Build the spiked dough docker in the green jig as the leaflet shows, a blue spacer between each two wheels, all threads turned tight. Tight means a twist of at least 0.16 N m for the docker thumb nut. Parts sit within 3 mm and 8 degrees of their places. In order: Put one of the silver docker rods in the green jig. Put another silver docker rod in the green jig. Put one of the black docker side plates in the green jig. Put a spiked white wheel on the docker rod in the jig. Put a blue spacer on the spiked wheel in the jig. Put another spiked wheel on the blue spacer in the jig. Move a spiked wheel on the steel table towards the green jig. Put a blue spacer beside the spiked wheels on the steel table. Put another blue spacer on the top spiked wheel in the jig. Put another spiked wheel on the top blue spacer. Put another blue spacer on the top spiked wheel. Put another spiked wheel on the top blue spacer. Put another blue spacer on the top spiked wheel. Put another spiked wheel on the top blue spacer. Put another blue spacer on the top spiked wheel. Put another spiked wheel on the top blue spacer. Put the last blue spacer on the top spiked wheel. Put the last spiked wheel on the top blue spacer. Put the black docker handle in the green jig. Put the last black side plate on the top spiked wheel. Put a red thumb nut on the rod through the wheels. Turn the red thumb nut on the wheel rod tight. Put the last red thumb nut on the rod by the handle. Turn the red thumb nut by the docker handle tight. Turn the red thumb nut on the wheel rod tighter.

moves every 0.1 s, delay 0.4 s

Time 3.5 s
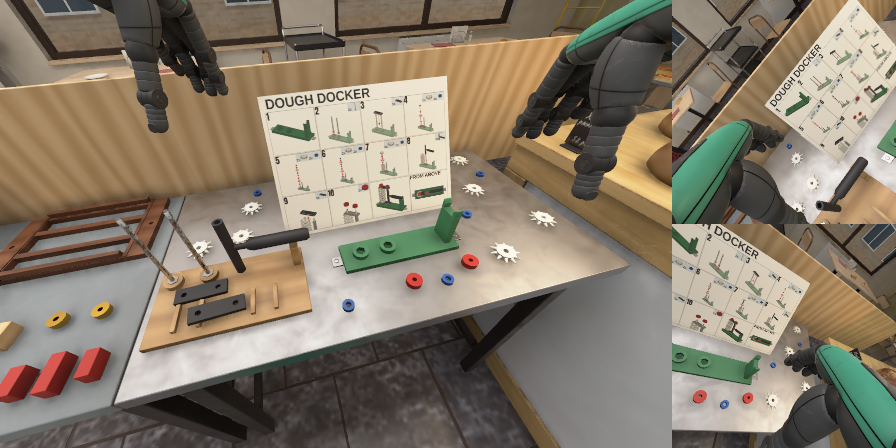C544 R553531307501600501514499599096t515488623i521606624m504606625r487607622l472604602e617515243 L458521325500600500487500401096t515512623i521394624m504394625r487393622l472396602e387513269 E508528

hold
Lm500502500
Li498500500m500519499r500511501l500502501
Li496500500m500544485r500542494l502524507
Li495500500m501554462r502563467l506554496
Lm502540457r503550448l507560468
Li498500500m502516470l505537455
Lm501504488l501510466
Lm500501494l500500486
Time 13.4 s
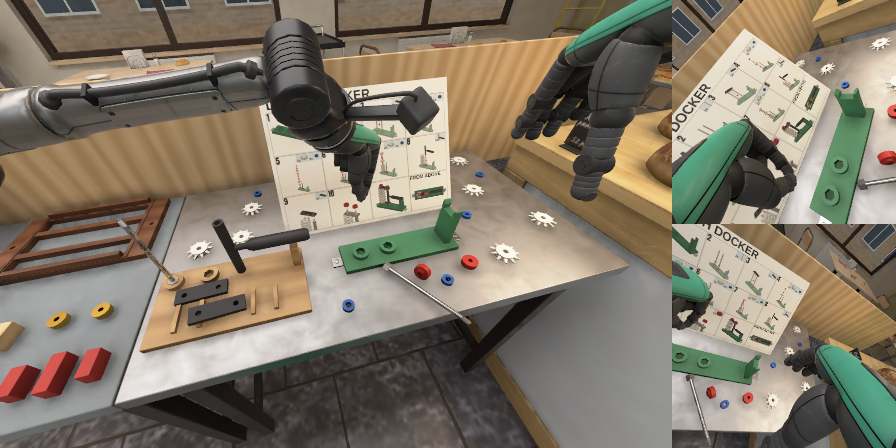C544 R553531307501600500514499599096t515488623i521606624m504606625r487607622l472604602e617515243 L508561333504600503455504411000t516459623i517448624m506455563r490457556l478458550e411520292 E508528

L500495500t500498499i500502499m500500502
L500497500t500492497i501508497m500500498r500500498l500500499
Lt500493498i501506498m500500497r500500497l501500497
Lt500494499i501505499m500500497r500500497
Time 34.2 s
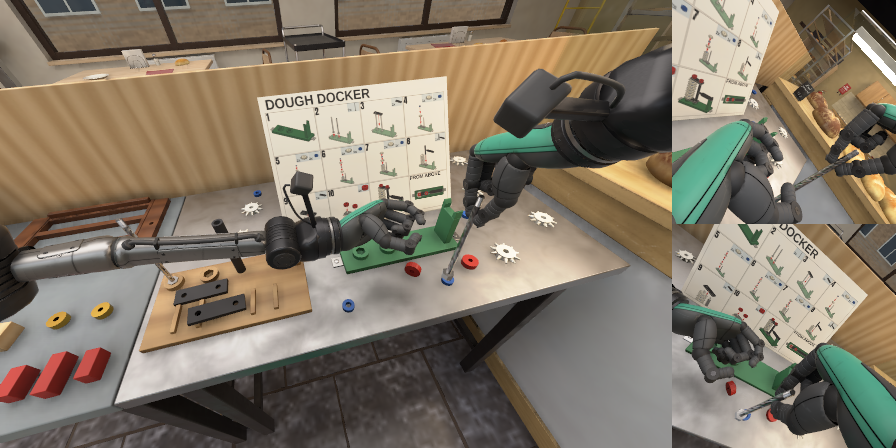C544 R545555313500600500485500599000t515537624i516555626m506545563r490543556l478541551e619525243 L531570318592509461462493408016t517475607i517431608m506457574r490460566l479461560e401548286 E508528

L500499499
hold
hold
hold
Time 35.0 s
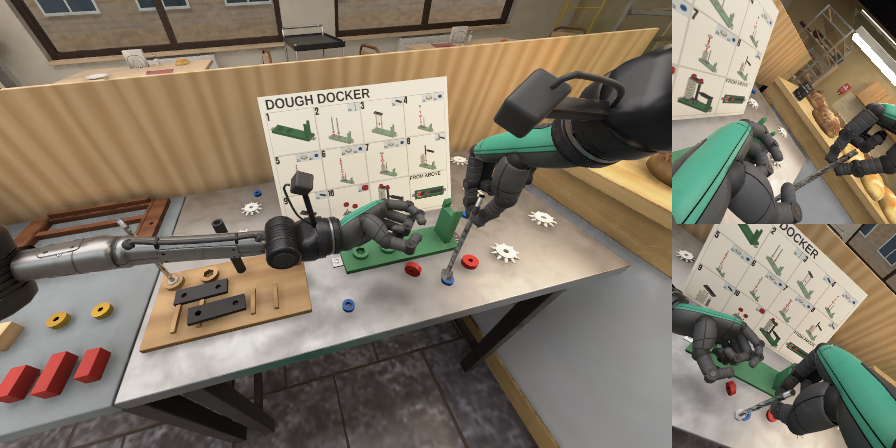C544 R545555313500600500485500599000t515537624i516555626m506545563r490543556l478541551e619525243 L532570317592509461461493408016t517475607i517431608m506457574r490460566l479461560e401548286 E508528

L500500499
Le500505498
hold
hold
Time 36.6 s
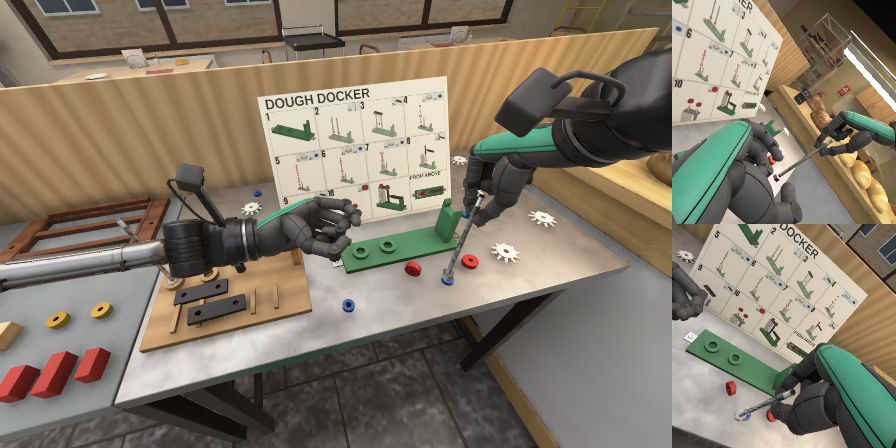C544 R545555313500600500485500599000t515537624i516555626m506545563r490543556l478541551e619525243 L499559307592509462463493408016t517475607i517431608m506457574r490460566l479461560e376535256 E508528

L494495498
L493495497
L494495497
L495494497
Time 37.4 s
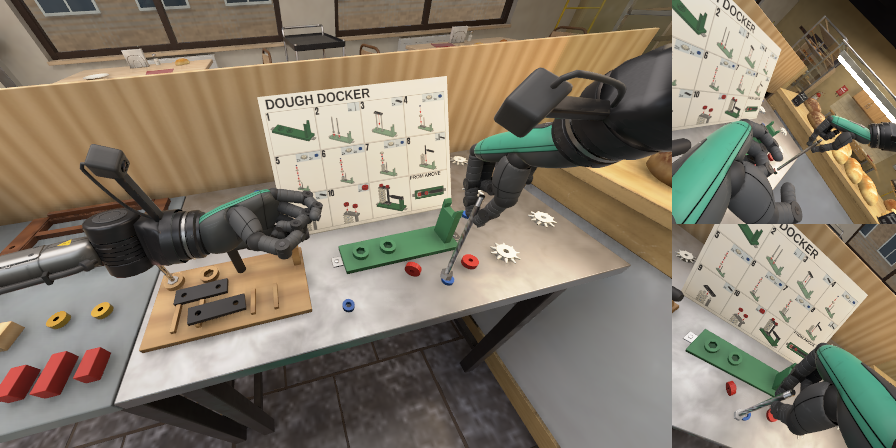C544 R545555313500600500485500599000t515537624i516555626m506545563r490543556l478541551e619525243 L490553304592508461462493408016t517475607i517431608m506457574r490460566l479461560e373535246 E508528

L494494498e498499493
L490492496
L486487495
L489489496
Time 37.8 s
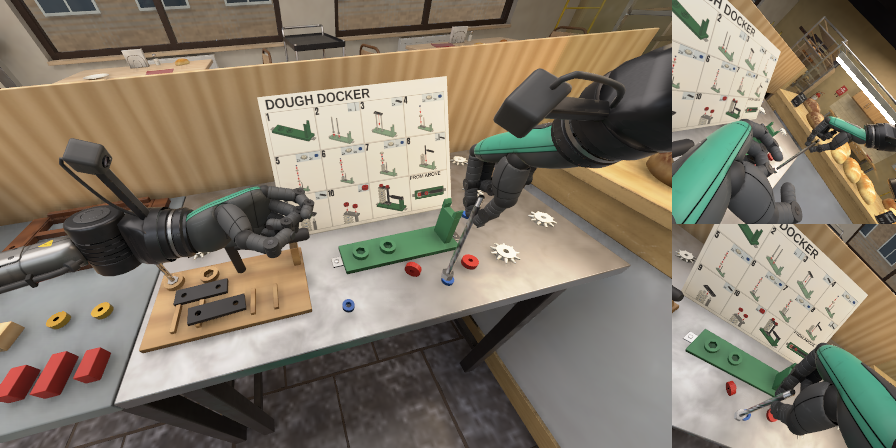C543 R545556313500600500485500599000t515537624i516555626m506545563r490543556l478541551e619525243 L488552303592508461462493408016t517475607i517431608m506457574r490460566l479461560e372536243 E508528

Re500500501 Le500485497
hold
hold
hold
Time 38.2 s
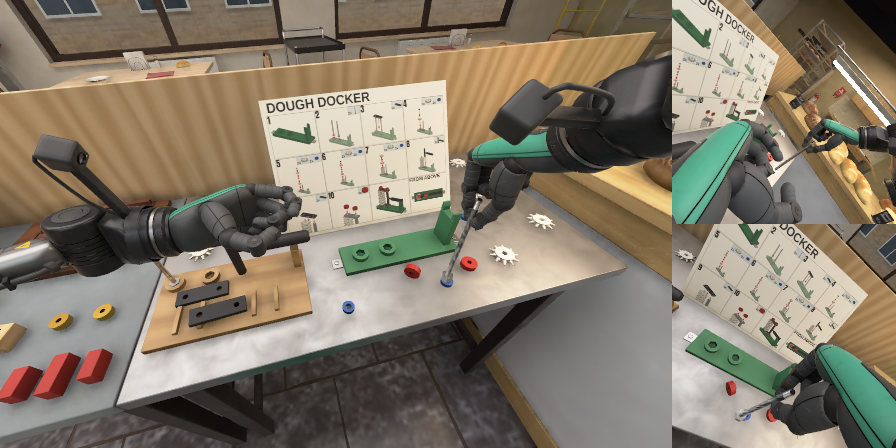C543 R545557313500600500485500599000t515537624i516555626m506545563r490543556l478541551e619525243 L483548302592508462462493408016t517475607i517431608m506457574r490460566l479461560e371533238 E508528

hold
hold
R491498504500503500500
R481497510500507500500
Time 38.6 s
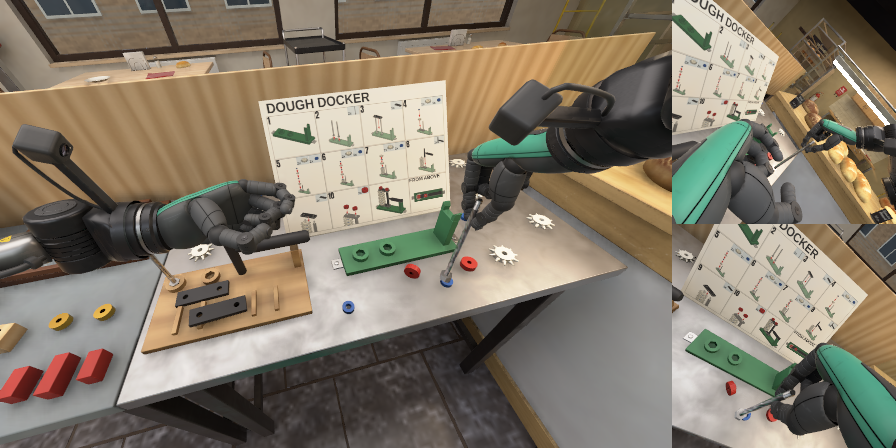C543 R545557313500600500485500599000t515537624i516555626m506545563r490543556l478541551e619526243 L483547302592509461462493408016t517475607i517431608m506457574r490460566l479461560e371531238 E508528

R468496517500511500500
R459495522500514500500
R454495524500516500500
R452497525500517500500e449485546 L499499500
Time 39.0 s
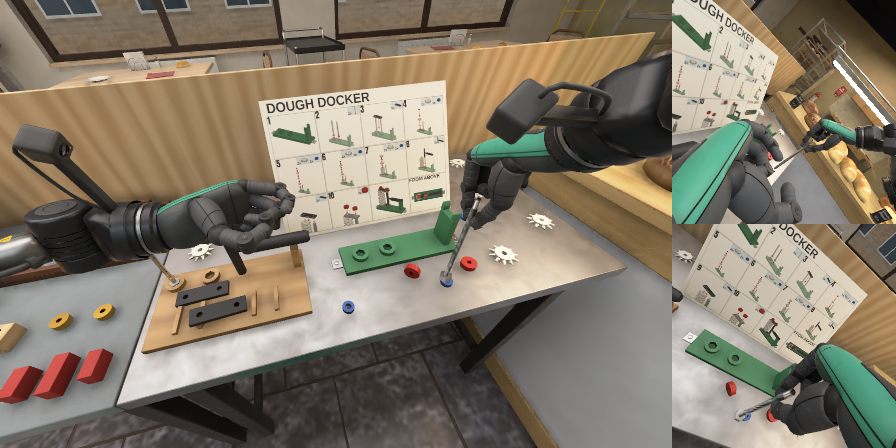C543 R543556315500600500488500599000t515537624i516555626m506545563r490543556l478541551e616525249 L483547302592509461462493408016t517475607i517431608m506457574r490460566l479461560e371531239 E508528

R453498524501516500500e447486539
R458500522501515499500e448488531
R471504515501511500500
R484510508500506500500
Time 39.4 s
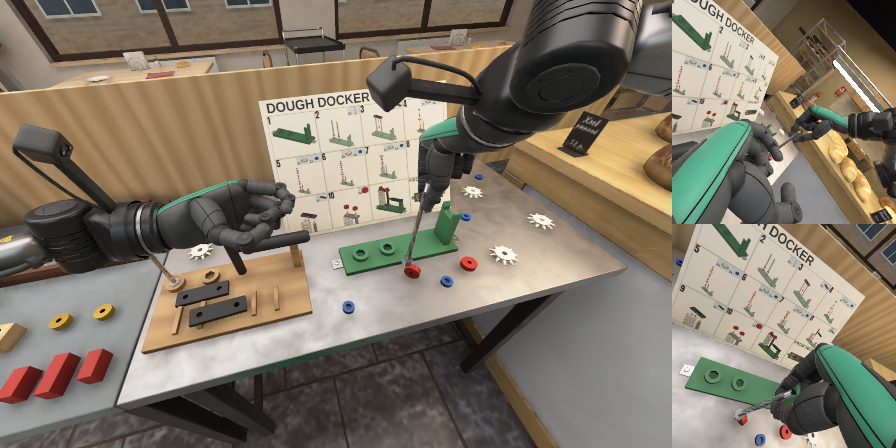C543 R526554324500600499509501600000t515537624i516555626m506545563r490543556l478541551e599519268 L483547302592509461462493408016t517475607i517431608m506457574r490460566l479461560e371531238 E508528

R495507503 L501500499
hold
R500500499
hold
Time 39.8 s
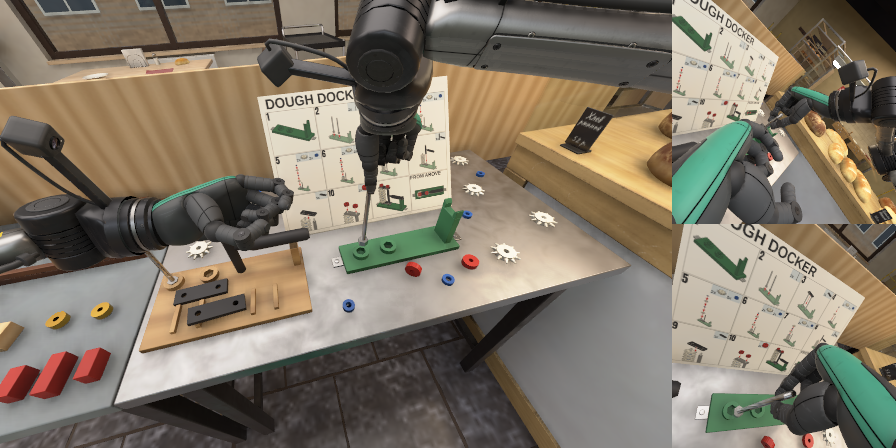C544 R511555331500600500528500596000t515537624i516555626m506545563r490543556l478541551e583516277 L482546301592508461462493408016t517475607i517431608m506457574r490460566l479461560e371530237 E508528

R500500499501500500500
R500499500
R501500500500499500500t502508497
R501502501500498500500
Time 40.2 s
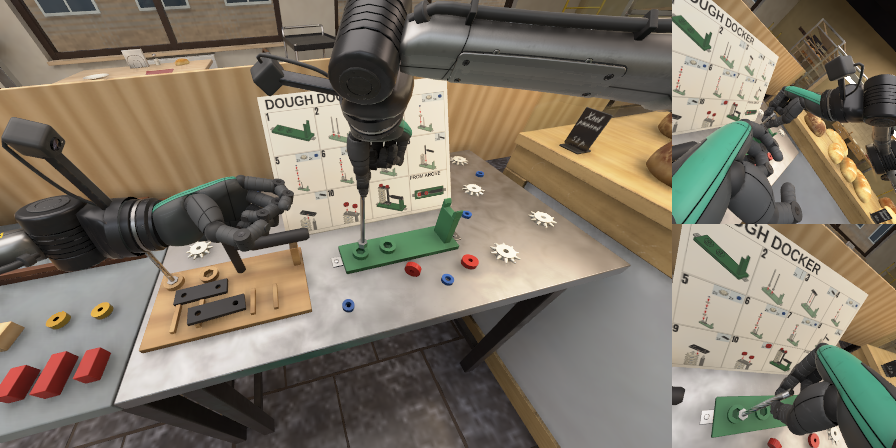C544 R510556332500600500528500596000t515537624i516554626m506545563r490543556l478541551e582516278 L482546301592509461462493408016t517475607i517431608m506457574r490460566l479461560e371530238 E508528

R501505501500497500500
R501505501501497499500
R502505501501497499500
R501505501501497500500
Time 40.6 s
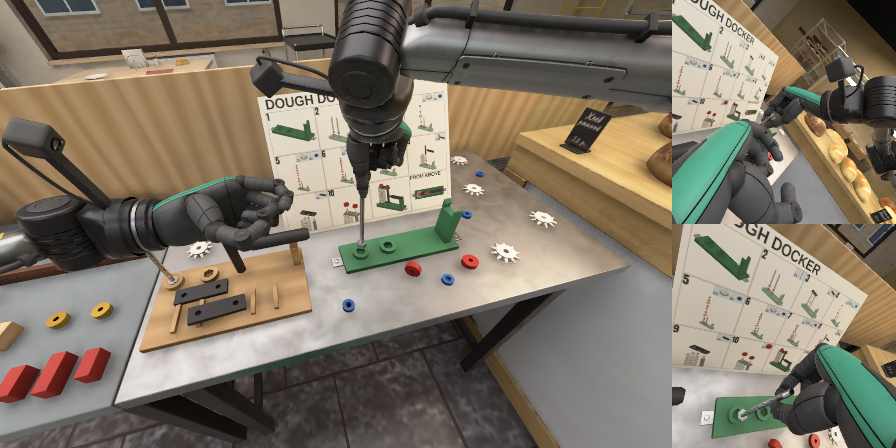C544 R510556332500600500528500596000t516537624i516554626m506545563r490543556l478541551e583516278 L482546301592508461462493408016t517475607i517431608m506457574r490460566l479461560e371530238 E508528

R501505500500497500500
hold
hold
R500502500
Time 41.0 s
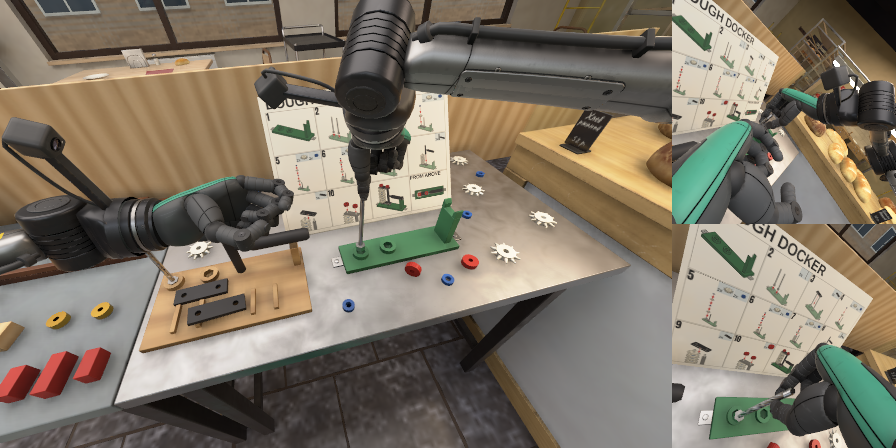C544 R510559333501600501523499597000t516537624i516554626m506545563r490543556l478541551e584518277 L482546301592508461462493408016t517475607i517431608m506457574r490460566l479461560e371530238 E508528

R500504500
R500505500
R500505500
R500505500
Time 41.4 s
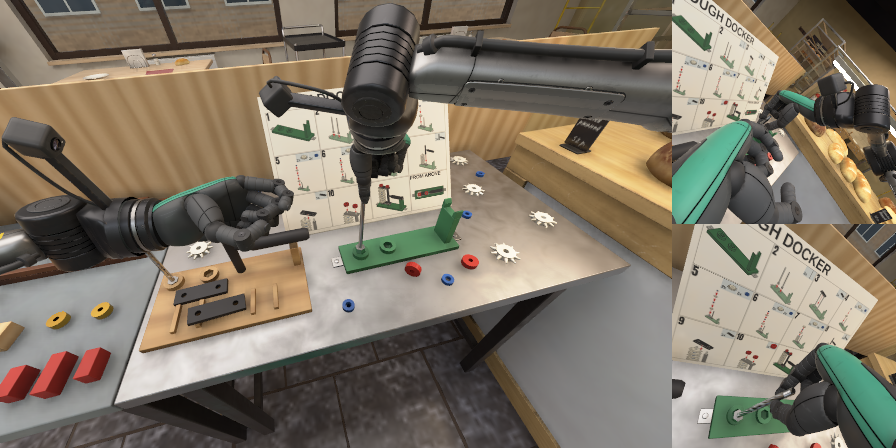C544 R511560333501600501521499598000t516537624i516554626m506545563r490543556l478541551e585518277 L482546301592509461462493408016t517475607i517431608m506457574r490460566l479461560e371530238 E508528

R500499500t500507498
Ri501495498
hold
hold
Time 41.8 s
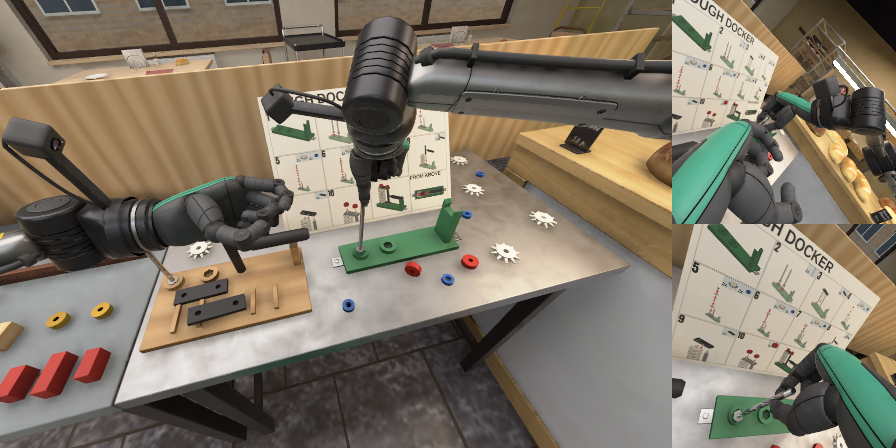C544 R511562333501600501521499598000t517540623i517551625m506545563r490543556l478541551e585520278 L482546301592509461462493408016t517475607i517431608m506457574r490460566l479461560e371530238 E508528

hold
hold
hold
R500495499t499498501i500502501m500499511r500497510l501498509
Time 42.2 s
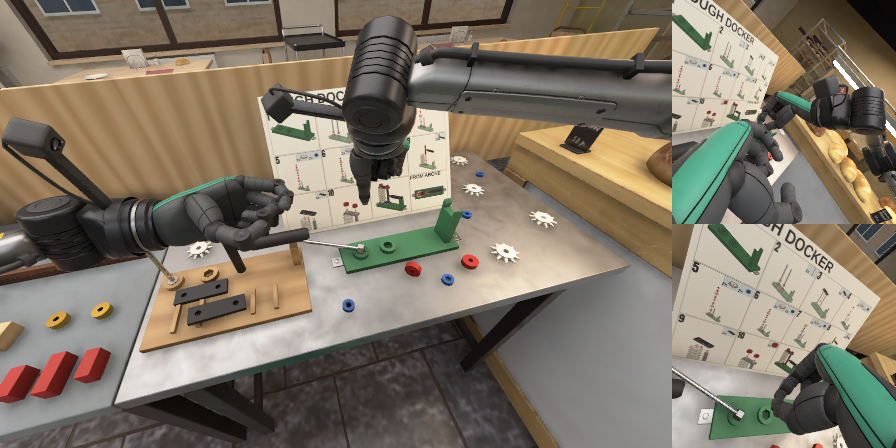C544 R511562333501600501521499598000t516540623i517551624m506545563r490543556l478541551e585519278 L482546301592509461462493408016t517475607i517431608m506457574r490460566l479461560e371530238 E508528

R500492499t499501501i500500501m500499512
R500493500i500499501
R500497500t499504501l500500502
Rt500501499i500497499
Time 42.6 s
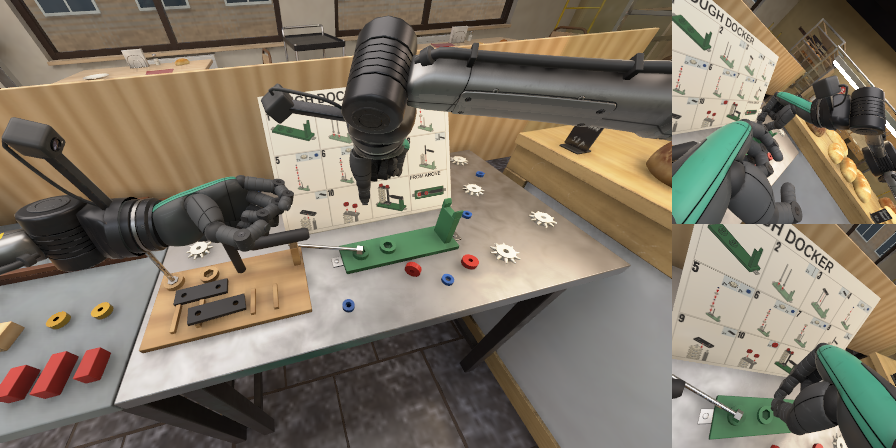C544 R511561333501600501521499598000t516540623i517551624m506545563r490543556l478541551e585519277 L482546301592508461462493408016t517475607i517431608m506457574r490460566l479461560e371530238 E508528

Rt500507498i501492498m500500498r500501499l500500499
Rt501509497i502490497m500500497r500500498l500500498
Rt500503499i501500500r500500498
Rt500484503i499515503
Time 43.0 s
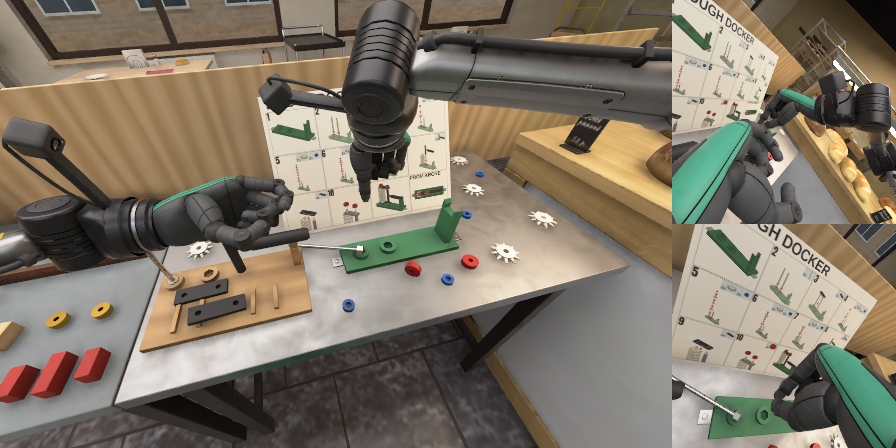C544 R510559333501600501521499598000t515540625i517553626m506544575r490540566l479539560e585518277 L482546301592509461462493408016t517475607i517431608m506457574r490460566l479461560e371530238 E508528

Rt499471503i497537502m500500501r500500501
Rt501458500i498547498m500500502l500500501
Rt501464497m500500502r500500502l500500502
Rt500475496i500520496
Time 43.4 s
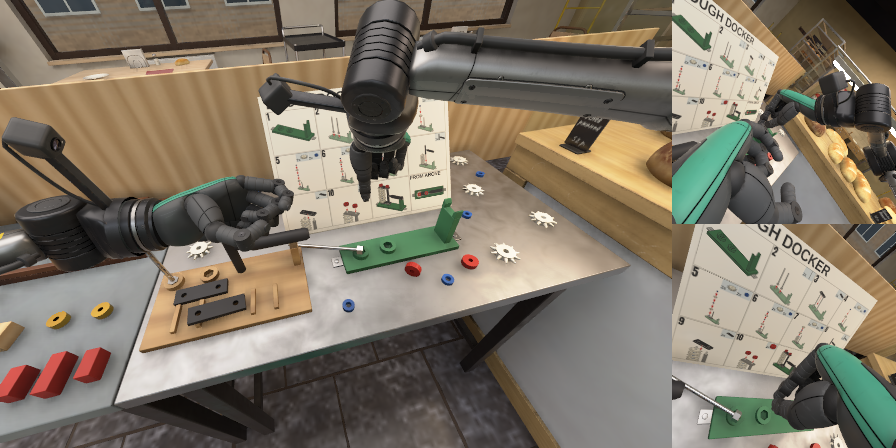C544 R510559333501600501521499598000t515540624i517553626m506544572r490540564l479539558e585518277 L482546301592509461462493408016t517475607i517431608m506457574r490460566l479461560e371530238 E508528

Rm500500501
hold
Rt500504501i500497501 L498499499
Rt500510501i500493501 L490495496
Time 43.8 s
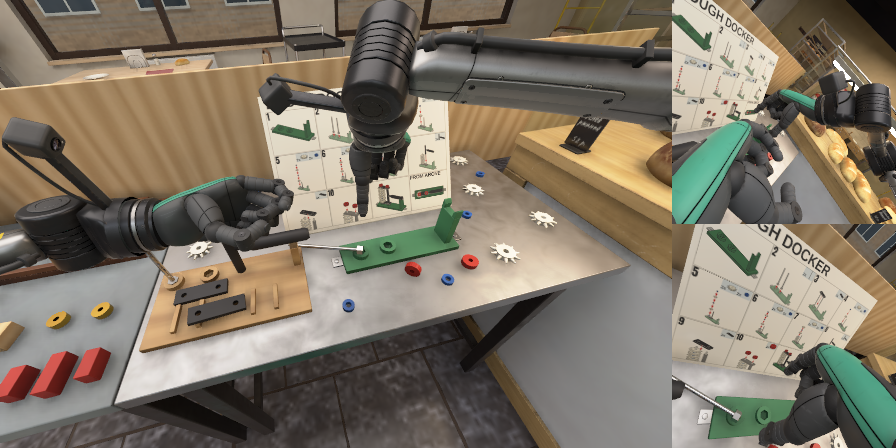C544 R510559333501600501521499598061t516496625i515600625m506544574r490540566l478539559e585518277 L482546301592509461462493408016t517475607i517431608m506457574r490460566l479461560e371530238 E508528

R499501500t500514501i500488501 L479489492
R494509500500500499500t500512497i500490500 L466484488e502470463
R487520501500501498500t500510492i500494498 L458480485e508460457
R479532502499502497500t500511484i500493490 L457480485e513456460
